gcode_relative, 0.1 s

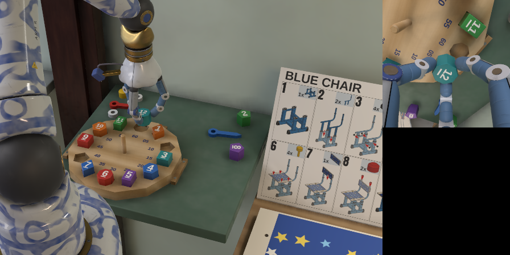R 511 0 84, -1 -1 -100, 100 0 -1, 29, tips 0 -23 146, 19 11 147, -20 11 146. Base. Camera -544 -453 935, 75 24 -62, 30 -95 0

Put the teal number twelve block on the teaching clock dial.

G91 G1 X4.7 Y4.7 Z-3.4 A0.0 B0.0 C0.0 S14.3
